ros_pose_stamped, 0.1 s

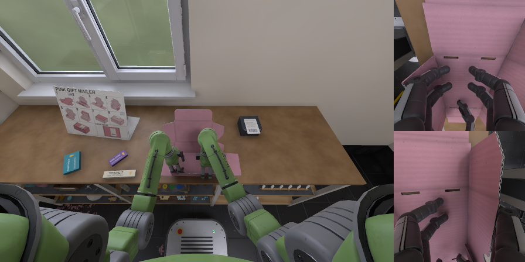R 403 -49 823, -20 -1 -98, -98 1 20, 58, tips 18 -37 145, 18 38 147, -18 38 146, -18 -31 146. L 431 96 833, 0 -24 -97, 100 -1 0, 34, tips 19 25 147, 18 -26 147, -18 -22 146, -18 25 147. Base. Head 0 54. Camera 102 1 1609, 58 0 -81, 0 -100 0
right_pose: {position: {x: 0.4031, y: -0.0486, z: 0.8230}, orientation: {x: 0.700, y: -0.707, z: -0.066, w: 0.073}}
right_gripper: {position: 0.0585}
right_thumb: {thumb_x: 0.0185, thumb_y: -0.0368, thumb_z: 0.1452}
right_index: {index_x: 0.0184, index_y: 0.0377, index_z: 0.1465}
right_middle: {middle_x: -0.0184, middle_y: 0.0376, middle_z: 0.1460}
right_ring: {ring_x: -0.0184, ring_y: -0.0309, ring_z: 0.1458}
left_pose: {position: {x: 0.4314, y: 0.0963, z: 0.8327}, orientation: {x: 0.706, y: 0.698, z: -0.086, w: 0.086}}
left_gripper: {position: 0.0342}
left_thumb: {thumb_x: 0.0186, thumb_y: 0.0246, thumb_z: 0.1471}
left_index: {index_x: 0.0184, index_y: -0.0256, index_z: 0.1470}
left_middle: {middle_x: -0.0184, middle_y: -0.0220, middle_z: 0.1462}
left_ring: {ring_x: -0.0184, ring_y: 0.0254, ring_z: 0.1468}
base: {forward: 0.0000, left: 0.0000, turn_left: 0.000}
head: {pan: 0.001, tilt: 0.949}

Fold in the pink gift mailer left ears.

right_pose: {position: {x: 0.3981, y: -0.0494, z: 0.8117}, orientation: {x: 0.699, y: -0.705, z: -0.084, w: 0.086}}
right_gripper: {position: 0.0628}
right_thumb: {thumb_x: 0.0184, thumb_y: -0.0409, thumb_z: 0.1462}
right_index: {index_x: 0.0184, index_y: 0.0379, index_z: 0.1466}
right_middle: {middle_x: -0.0184, middle_y: 0.0378, middle_z: 0.1464}
right_ring: {ring_x: -0.0184, ring_y: -0.0369, ring_z: 0.1468}
left_pose: {position: {x: 0.4429, y: 0.1127, z: 0.8353}, orientation: {x: 0.706, y: 0.699, z: -0.080, w: 0.080}}
left_gripper: {position: 0.0343}
left_thumb: {thumb_x: 0.0187, thumb_y: 0.0247, thumb_z: 0.1471}
left_index: {index_x: 0.0184, index_y: -0.0256, index_z: 0.1469}
left_middle: {middle_x: -0.0184, middle_y: -0.0266, middle_z: 0.1470}
left_ring: {ring_x: -0.0184, ring_y: 0.0257, ring_z: 0.1464}
base: {forward: 0.0002, left: 0.0000, turn_left: 0.000}
